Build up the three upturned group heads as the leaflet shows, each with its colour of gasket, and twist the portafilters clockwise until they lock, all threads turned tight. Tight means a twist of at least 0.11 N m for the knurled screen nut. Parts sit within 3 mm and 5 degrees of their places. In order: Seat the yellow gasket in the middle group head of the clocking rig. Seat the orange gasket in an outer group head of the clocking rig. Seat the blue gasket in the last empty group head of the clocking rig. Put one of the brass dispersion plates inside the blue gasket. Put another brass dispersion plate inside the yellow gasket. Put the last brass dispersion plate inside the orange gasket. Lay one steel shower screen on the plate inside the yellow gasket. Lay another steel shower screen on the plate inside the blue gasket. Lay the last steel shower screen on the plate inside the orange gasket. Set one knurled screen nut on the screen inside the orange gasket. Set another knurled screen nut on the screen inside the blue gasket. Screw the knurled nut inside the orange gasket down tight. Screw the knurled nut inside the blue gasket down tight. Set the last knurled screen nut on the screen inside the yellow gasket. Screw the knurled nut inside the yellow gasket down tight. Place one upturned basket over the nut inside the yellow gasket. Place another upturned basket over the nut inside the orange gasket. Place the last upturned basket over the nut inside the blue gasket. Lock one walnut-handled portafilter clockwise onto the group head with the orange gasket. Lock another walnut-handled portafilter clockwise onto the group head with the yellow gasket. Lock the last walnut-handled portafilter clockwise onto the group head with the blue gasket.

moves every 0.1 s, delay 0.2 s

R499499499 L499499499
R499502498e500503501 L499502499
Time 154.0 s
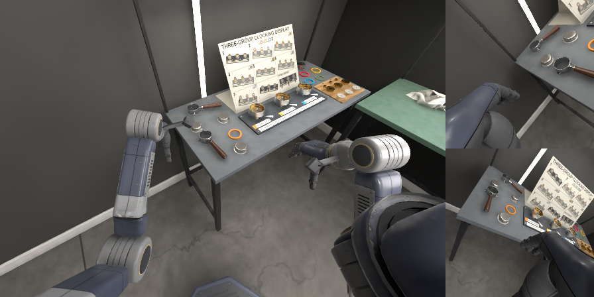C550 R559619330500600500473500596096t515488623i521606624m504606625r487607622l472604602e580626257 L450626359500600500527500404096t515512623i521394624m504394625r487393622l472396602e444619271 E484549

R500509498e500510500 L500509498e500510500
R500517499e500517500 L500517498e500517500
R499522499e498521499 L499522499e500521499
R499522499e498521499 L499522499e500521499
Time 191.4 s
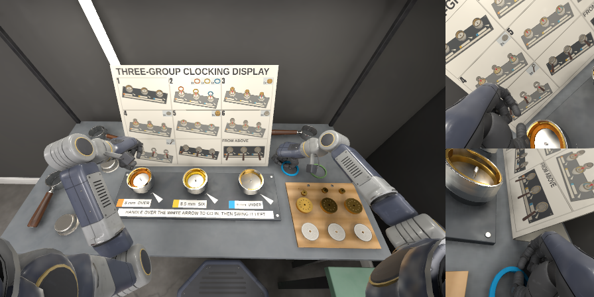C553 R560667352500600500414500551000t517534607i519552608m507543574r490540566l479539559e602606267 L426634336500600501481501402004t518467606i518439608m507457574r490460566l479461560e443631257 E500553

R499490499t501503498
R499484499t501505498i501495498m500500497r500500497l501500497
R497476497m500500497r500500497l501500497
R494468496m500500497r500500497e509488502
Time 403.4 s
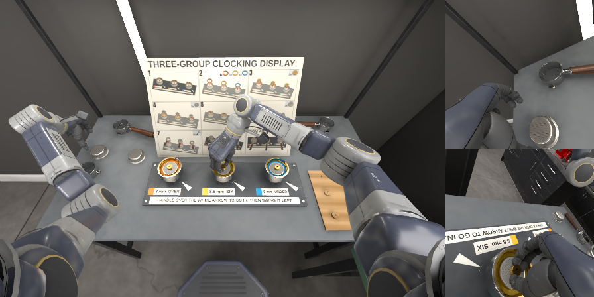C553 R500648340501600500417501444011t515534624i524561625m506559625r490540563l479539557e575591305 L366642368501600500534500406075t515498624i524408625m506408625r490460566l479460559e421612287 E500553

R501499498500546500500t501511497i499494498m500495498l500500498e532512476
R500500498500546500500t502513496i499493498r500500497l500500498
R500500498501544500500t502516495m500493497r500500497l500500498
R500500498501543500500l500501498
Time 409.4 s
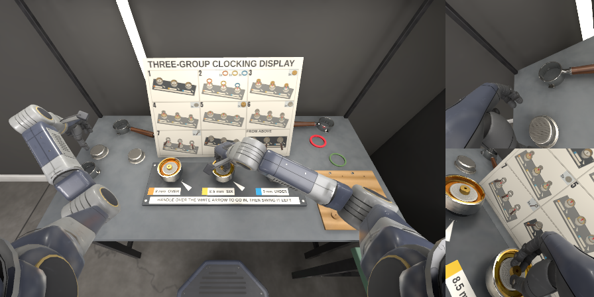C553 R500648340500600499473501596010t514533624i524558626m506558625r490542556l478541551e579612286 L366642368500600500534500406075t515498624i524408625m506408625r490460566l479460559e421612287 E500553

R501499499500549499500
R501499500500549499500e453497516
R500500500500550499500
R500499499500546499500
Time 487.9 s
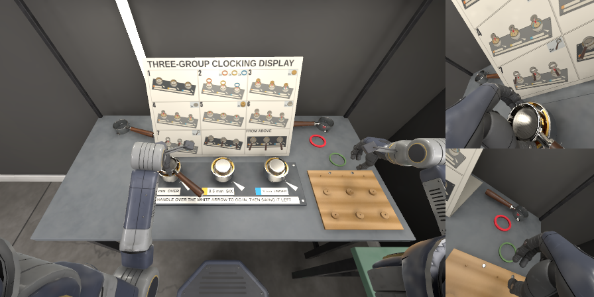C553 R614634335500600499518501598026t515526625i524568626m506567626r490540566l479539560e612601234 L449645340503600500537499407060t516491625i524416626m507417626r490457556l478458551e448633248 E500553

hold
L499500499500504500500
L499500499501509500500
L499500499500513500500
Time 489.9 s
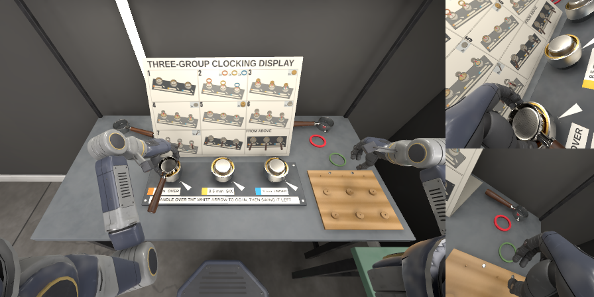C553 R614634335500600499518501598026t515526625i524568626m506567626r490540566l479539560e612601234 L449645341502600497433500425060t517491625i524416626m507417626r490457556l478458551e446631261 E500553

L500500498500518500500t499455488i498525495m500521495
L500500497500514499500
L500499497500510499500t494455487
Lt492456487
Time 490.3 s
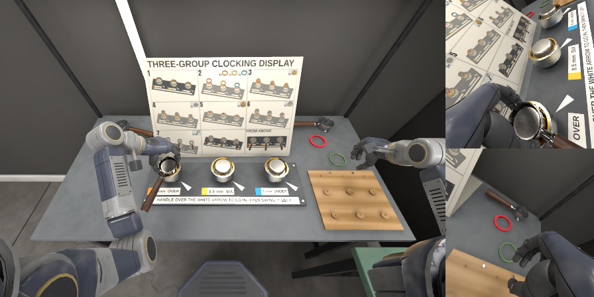C553 R614634335500600499518501598026t515526625i524568626m506567626r490540566l479539560e612601233 L449645341502600497418500443059t524491625i522415625m505418626r490457556l478458551e444629266 E500553

Lt490456488i500527496
hold
Lt489456488
L501500497500503500500t496467494i500520498m502515497
Lt496488499i500507500m501505499
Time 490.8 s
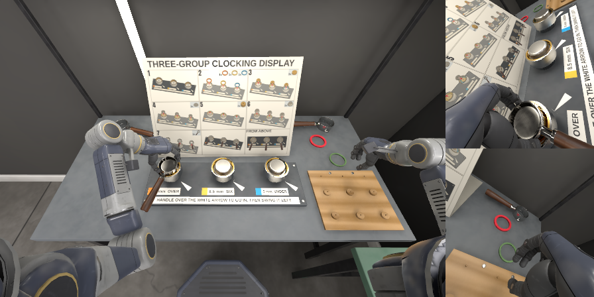C553 R614634335500600499518501598026t515526625i524568626m506567626r490540566l479539560e612601233 L448645341502600497416500445059t523490625i521415625m504418626r490457556l478458551e444629267 E500553

Lt500501500i500499500m500499500
Lt500502500i500498500m500498500
Lt500503500i500497500m500497500
Lt500503500i500496500m500497500
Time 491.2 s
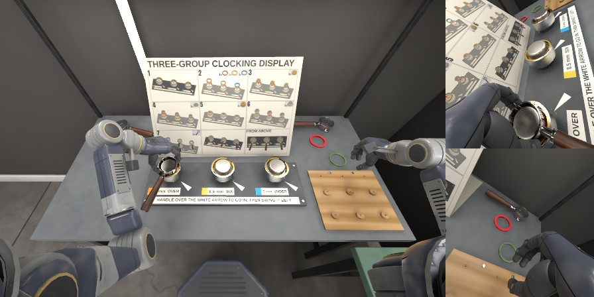C553 R614634335500600499518501598026t515526625i524568626m506567626r490540566l479539560e612601234 L449645341502600498415500447064t523493625i521412625m504415626r490457556l478458551e444629267 E500553

L499500499t496511499i501489500m501489500r500502504l500500503
Lt494509499i502491500m502488499l500501503
Lt494505500i502496500m502494500r500502507l501502506
Lt495500500i502503500r500500504
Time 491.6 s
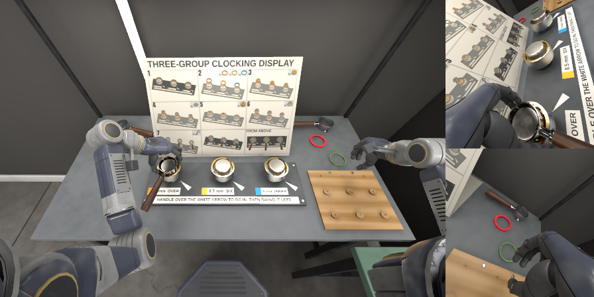C553 R614634335500600499518501598026t515526625i524568626m506567626r490540566l479539560e612601234 L449645341502600497415500448082t520501624i522403625m505406626r490458559l478459553e444629267 E500553

Lr500500503l500500503
Lt498499500m500501500r500500502l500500502
L499499499r500500502l500500502
L499497499r500500502
L499495499r500500502
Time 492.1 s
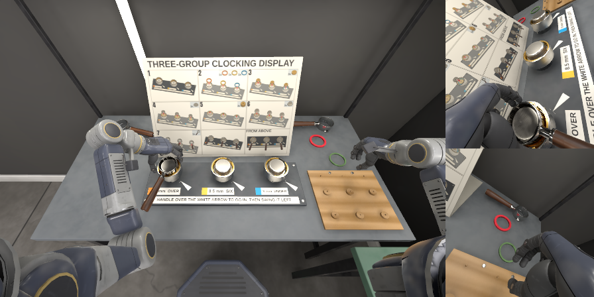C553 R614634335500600499518501598026t515526625i524568626m506567626r490540566l479539560e612601234 L449645341502600497415500448081t515501624i524406626m506405626r490459563l478460558e444629267 E500553

L500490499l500501501
L499484498500499500500r500501501
L496479496500495500500
L491477494500491501500
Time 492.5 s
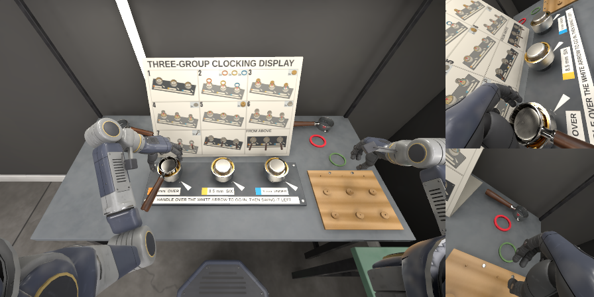C553 R614634335500600499518501598026t515526625i524568626m506567626r490540566l479539560e612601234 L449642341502600497415500447080t515501624i524406626m506405626r490459566l478461560e444628269 E500553

L482480488500486501500
L475486483500483500500
L471491480500482500500
L470494479500482501500
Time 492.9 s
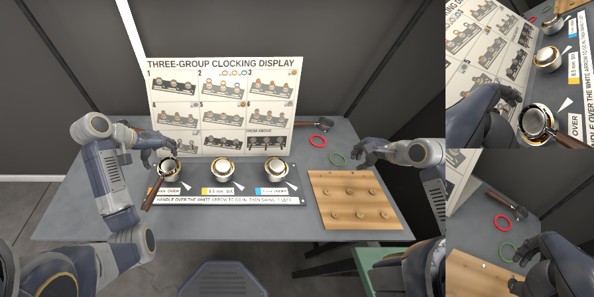C553 R614634335500600499518501598026t515526625i524568626m506567626r490540566l479539560e612601234 L443633337501600498425499434080t515501624i524406626m506405626r490460566l478461560e443628268 E500553

L469496479500482501500
L469498479500482501500
L470499479500482500500
L470500480500483500500
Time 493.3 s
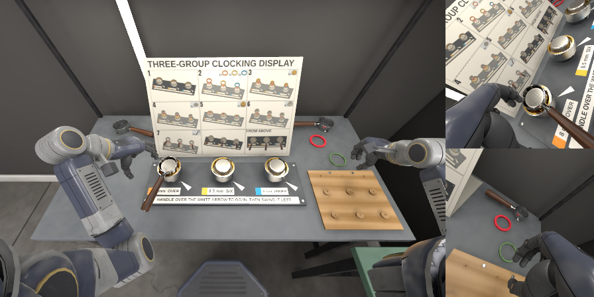C553 R614634335500600499518501598026t515526625i524568626m506567626r490540566l479539560e612601234 L430630328501600499446499416080t515501624i524406626m506405626r490460566l478461560e443630261 E500553

L470501479500482501500
L470502479500482501500
L472502480500483501500
L474503482500485501500
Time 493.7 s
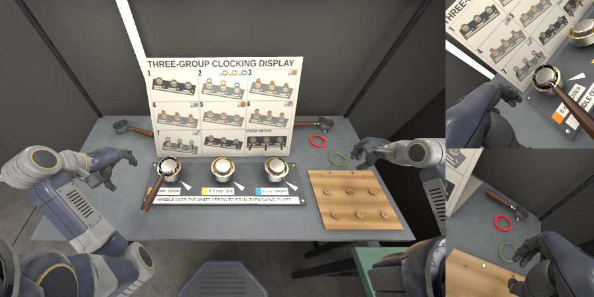C553 R614634335500600499518501598026t515526625i524568626m506567626r490540566l479539560e612601234 L417631319501600499472499404080t515501624i524406626m506405626r490460566l478461560e444632256 E500553

L478504485500487500500
L483505488500490500500
L488506492500493501500
L493506495500495501500
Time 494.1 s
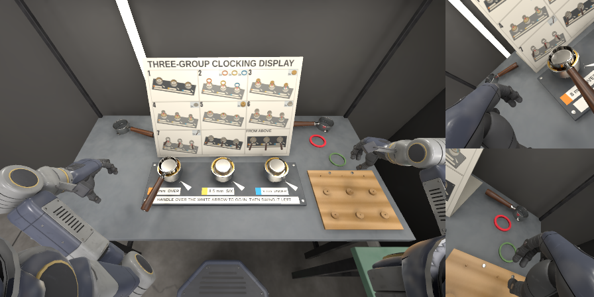C553 R614634336500600499518501598026t515526625i524568626m506567626r490540566l479539560e612601234 L407632313500600499493500400080t515501624i524406626m506405626r490460566l478461560e445632252 E500553

L497503498500497500500
hold
L499500499
hold
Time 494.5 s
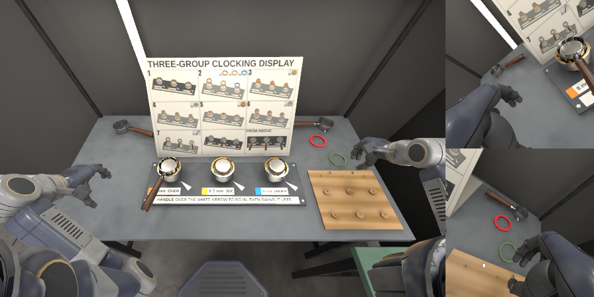C553 R614634336500600499518501598026t515526625i524568626m506567626r490540566l479539560e612601234 L404634311500600499500499400080t515501624i524406626m506405626r490460566l478461560e445633250 E500553

B501500500
B508500500
B521500500
B534500500
B543501499
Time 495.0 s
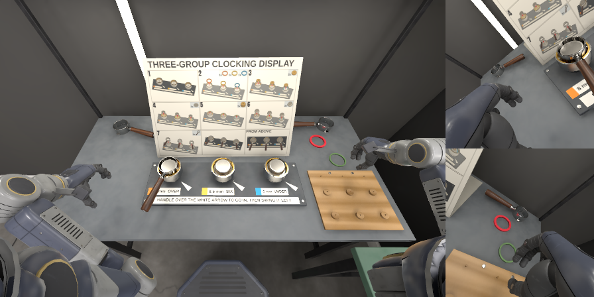C553 R614633336500600500518500598026t515526625i524568626m506567626r490540566l479539560e612601238 L404634312500600500500500400080t515501624i524406626m506405626r490460566l478461560e445633254 E500553

B546501499
L499501502500500500500 B544500500
L499499497 B536500500
B524500500
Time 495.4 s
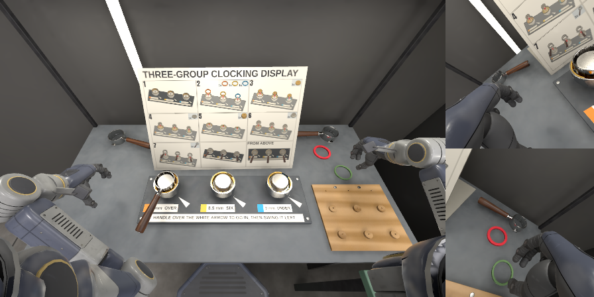C553 R614634335500600499518501598026t515526625i524568626m506567626r490540566l479539560e612601236 L404634311500600499500499400080t515501624i524406626m506405626r490460566l478461560e446632251 E500553

hold
hold
hold
hold
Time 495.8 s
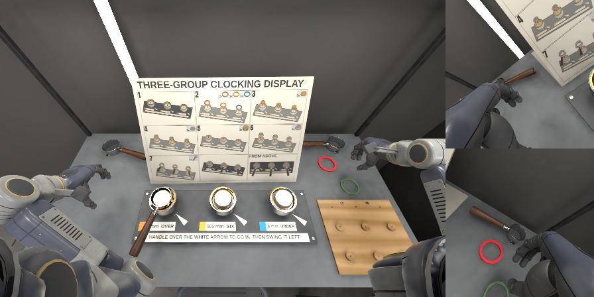C554 R614634334500600499518501598026t515526625i524568626m506567626r490540566l479539560e612601231 L404634310500600499500499400080t515501624i524406626m506405626r490460566l478461560e446632247 E500553

hold
hold
hold
hold
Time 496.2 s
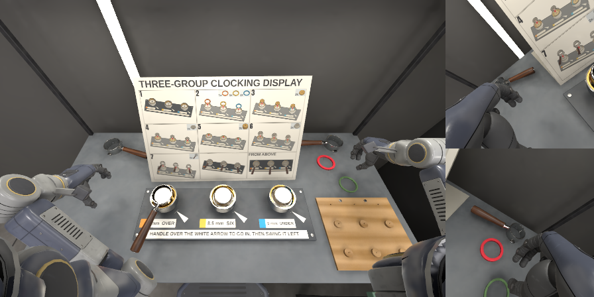C553 R614634336500600499518501598026t515526625i524568626m506567626r490540566l479539560e612601235 L404634311500600500500500400080t515501624i524406626m506405626r490460566l478461560e445633250 E500553

hold
R500499506500502500500t500492500i500507500m500508500 L497501506500498500500t500501500i500499500m500499500
R502500516500504500500t500484500i500516500m500516500 L493502515500495500500
R503501526500506500500t500477500i500523500m500523500 L490504525500491500500
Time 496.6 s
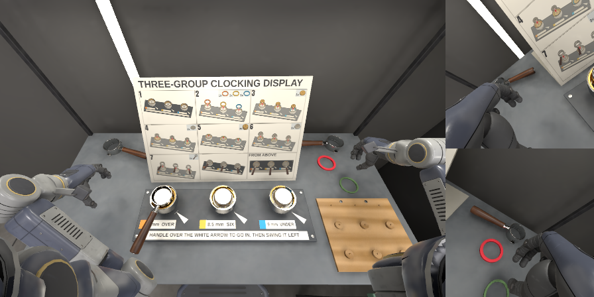C553 R614634336500600499518501598026t515526625i524568626m506567626r490540566l479539560e612601236 L404634311500600500500500400080t515501624i524406626m506405626r490460566l478461560e445633251 E500553

R505500534500508500500t500478500i500522500m500522500 L487505534500488500500i500499500
R507500542501511499500e504490541 L483506541501486500500
R507500546501513499500e501488546 L481507545501484500500
R507500546501512499500e497488547 L480507548501482500500
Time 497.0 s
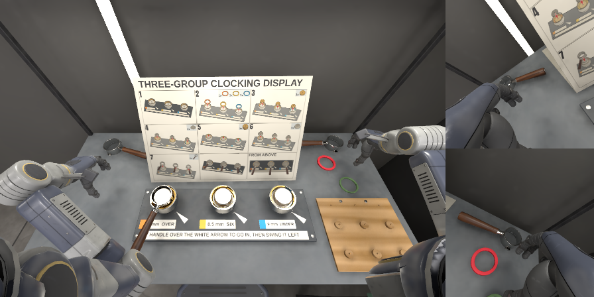C553 R616634349500600499529501596076t515502625i524593626m506592626r490540566l479539560e614598250 L399636324500600499515499401083t515502624i524404626m506405626r490460566l478461560e443631258 E500553

R507502544501511499500e494488544 L480507549501482501500
R506504537501510500500e492490537 L480508549501483501500
R505505528501508500500 L480508548501483501500
R503506517501506499500 L481508545501483501500
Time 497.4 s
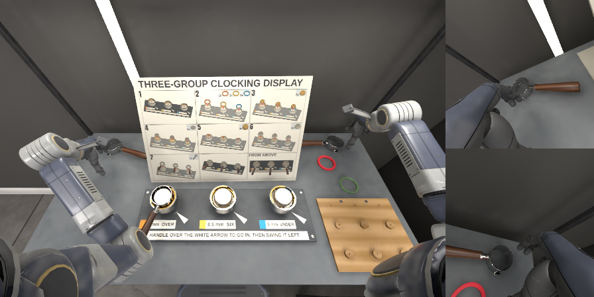C553 R620635369500600499545501589083t515498625i524596626m506596626r490540566l479539560e612592269 L391640345501600499540499408083t515502624i524404626m506405626r490460566l478461560e440627272 E500553

R501506509501504499500 L483508542501484501500
R500503503 L485509535501487501500
R500500500 L488509528501489501500
L492509518501492500500
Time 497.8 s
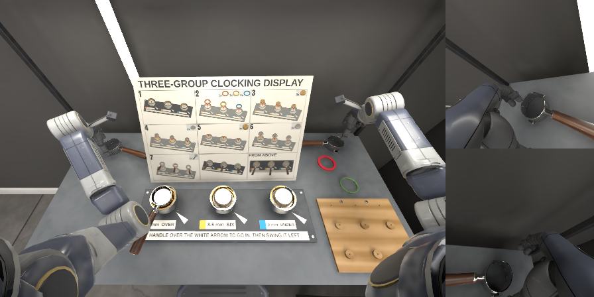C553 R621638376500600499552501585083t515498625i524596626m506596626r490540566l479539560e610592274 L383643365500600499561499421083t515502624i524404626m506405626r490460566l478461560e437619284 E500553

L495507510501495500500
L497504503
L499501500
hold
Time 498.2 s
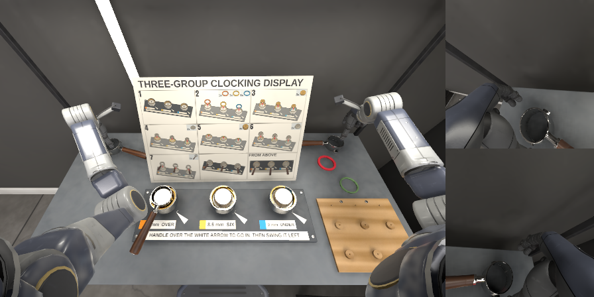C553 R621638376500600500552500585083t515498625i524596626m506596626r490540566l479539560e610592274 L380647373500600500569500427083t515502624i524404626m506405626r490460566l478461560e436616288 E500553

hold
L500505500500499500500
L499511501
L499514500
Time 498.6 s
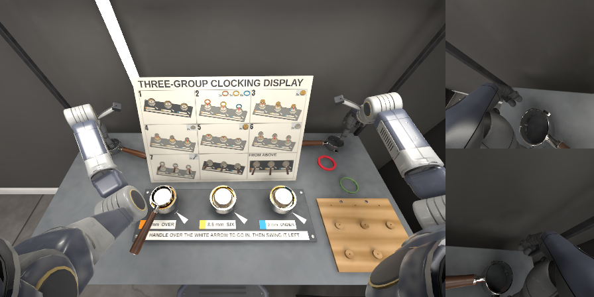C553 R621638376500600500552500585083t515498625i524596626m506596626r490540566l479539560e610592274 L380648373500600500569500428083t515502624i524404626m506405626r490460566l478461560e436616288 E500553

L499516499
L500515499
L500512499
L500509499
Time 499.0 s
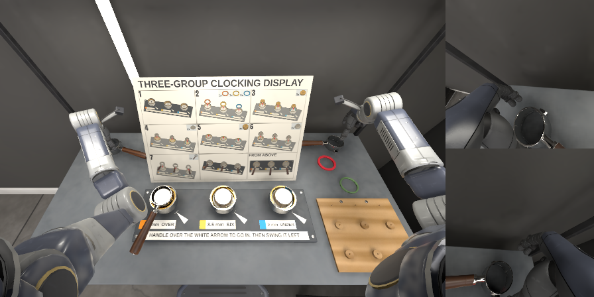C553 R621638376500600500552500585083t515498625i524596626m506596626r490540566l479539560e610592274 L380654373500600500569500428083t515502624i524404626m506405626r490460566l478461560e436617287 E500553

L500507499
L499503499
hold
hold
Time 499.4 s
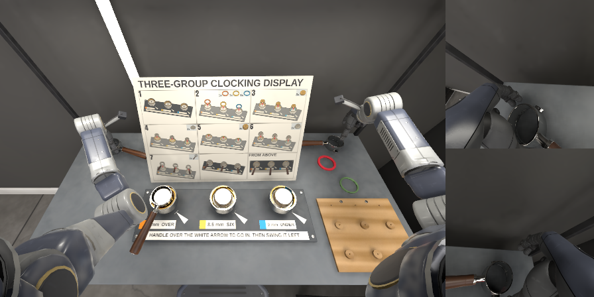C553 R621638376500600500552500585083t515498625i524596626m506596626r490540566l479539560e610592274 L380658373500600500569500428083t515502624i524404626m506405626r490460566l478461560e436617287 E500553

Lt500495500i500504500m500504500
Lt500494500
Lt500494500i500504500m500505500
Lt500494500i500504500m500505500
Lt500494500i500504500m500505500
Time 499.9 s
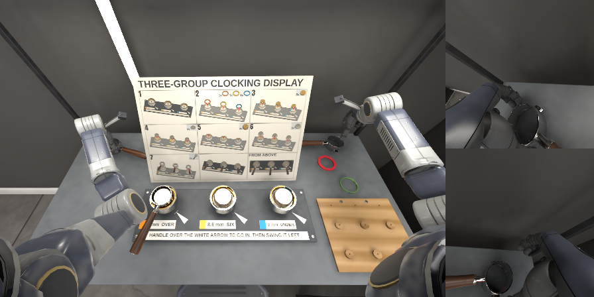C553 R621638376500600500552500585083t515498625i524596626m506596626r490540566l479539560e610592274 L380658373500600500569500428074t515497624i524408626m506408626r490460566l478461560e436617287 E500553

Lt500494500i500504500m500505500
Lt499500500i500504500m500505500
Lt500501500i500505500m500505500
Li500505500m500500499
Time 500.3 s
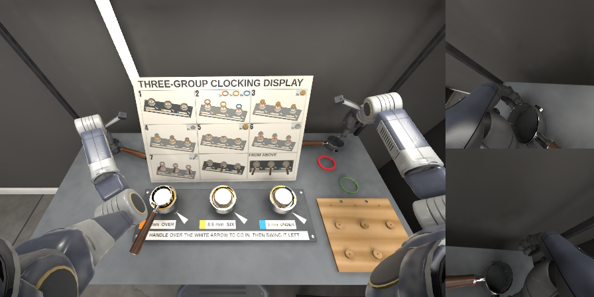C553 R621638376500600500552500585083t515498625i524596626m506596626r490540566l479539560e610592274 L380658373500600500569500428065t515493624i524413625m506414626r490460566l478461560e436617287 E500553

Lt500499500i500499500m500500499
Lt501481499i499506500m500507499r500500499l501499498
Lt502464495i499515499m500516497r500500497
Lt503454489i498523497m500522495l501499497
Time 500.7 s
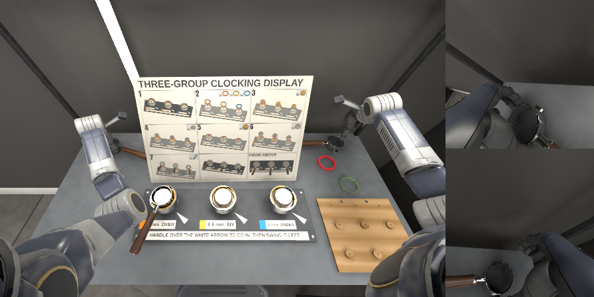C553 R621638376500600500552500585083t515498625i524596626m506596626r490540566l479539560e610592274 L380658373500600500569500428063t515493624i524414626m506415625r490460566l478461560e436617287 E500553

Lm500522495r500500497
Lt504455488i498524496m500524494r500500497l500500498
Lr500500497l500500498
Lr500500497l500500498
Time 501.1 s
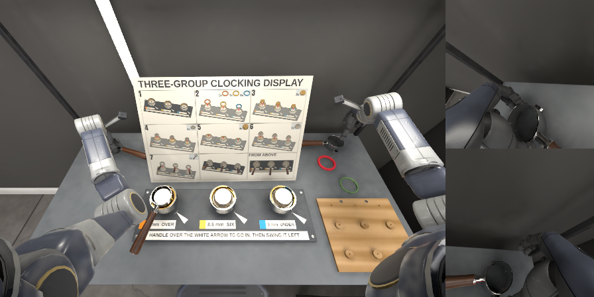C553 R621638376500600500552500585083t515498625i524596626m506596626r490540566l479539560e610592274 L380658373500600500569500428060t515491625i524415625m506416625r490460562l479460556e436617287 E500553

hold
L500498499t504454487r500499497l500499498
L500495499
L500490499
L500484499r500499498l500499498
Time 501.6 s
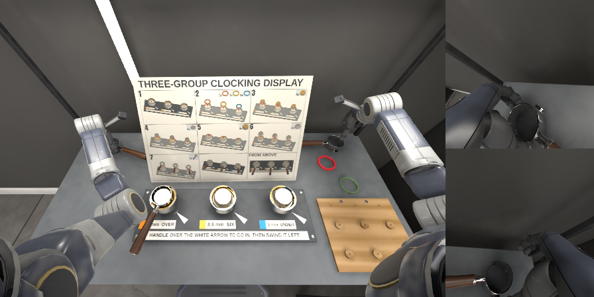C553 R621638376500600500552500585083t515498625i524596626m506596626r490540566l479539560e610592274 L380658373500600500569500428060t515491625i524416625m506416625r490459559l479460554e436617287 E500553

L500476499
L500469499
L500469499r499499499
L500473499
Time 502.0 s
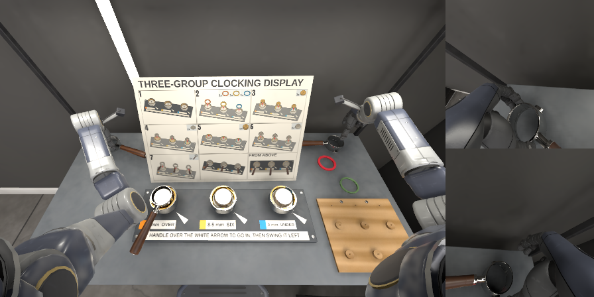C553 R621638376500600500552500585083t515498625i524596626m506596626r490540566l479539560e610592274 L380650373500600500569500428060t515491625i524416625m506416625r490458557l478458552e436616288 E500553

L500480499
L499486499
L499492499
hold
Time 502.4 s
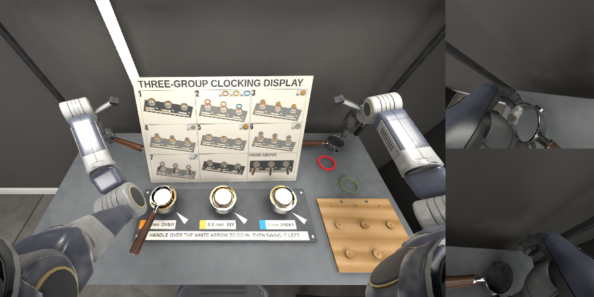C553 R621638376500600500552500585083t515498625i524596626m506596626r490540566l479539560e610592274 L380641373500600500569500428060t515491625i524416625m506416625r490458556l478458551e436614290 E500553

L500498498
hold
L500497499
L500491499
L501483498500501499500
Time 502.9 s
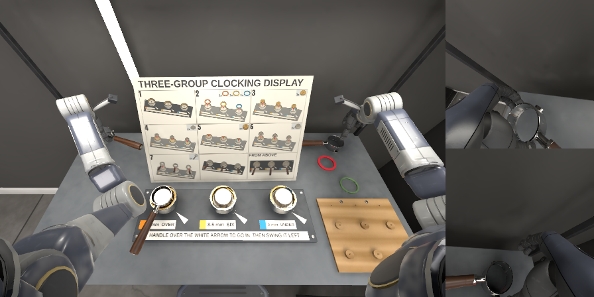C553 R621638376500600500552500585083t515498625i524596626m506596626r490540566l479539560e610592274 L380639373500600500569500428060t515491625i524416625m506416625r490458556l478458551e436614291 E500553

L502474494499502500500
L504467490499502500500t505455487r500499500
L510465479500503500500
L517469468500504499500
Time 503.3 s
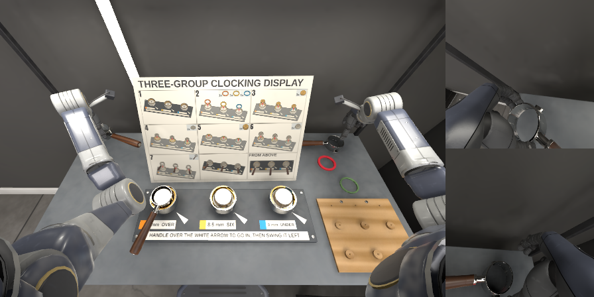C553 R621638376500600500552500585083t515498625i524596626m506596626r490540566l479539560e610592274 L381631372499600499568500427060t515491625i524416625m506416625r490458556l478458551e435612292 E500553

L523481460499503499500
L528492458499503499500
L534498460498504500500
L539499465498504500500
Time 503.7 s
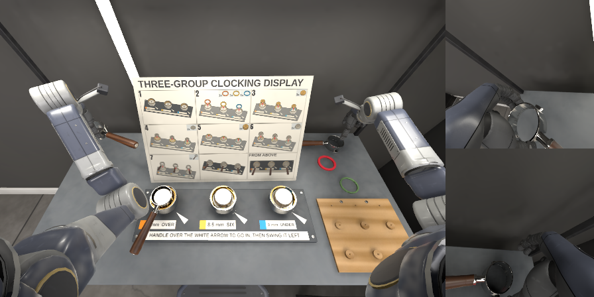C553 R621638376500600500552500585083t515498625i524596626m506596626r490540566l479539560e610592274 L389621358499600500564500424060t516491625i524416625m506416625r490457556l478458551e440618286 E500553

L543500470499503499500
L545500473499503499500
L547500476498504499500
L548500479498504499500
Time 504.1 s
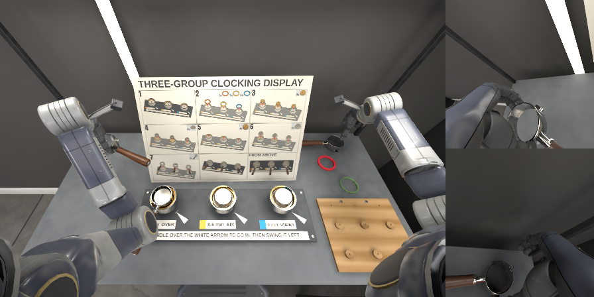C553 R621638376500600500552500585083t515498625i524596626m506596626r490540566l479539560e610592274 L406621344499600499560500420060t516491625i524416625m506416625r490457556l478458551e446626274 E500553

L549500481499503499500
L549499482499503499500
L550499482498503499500
L550500482498503499500
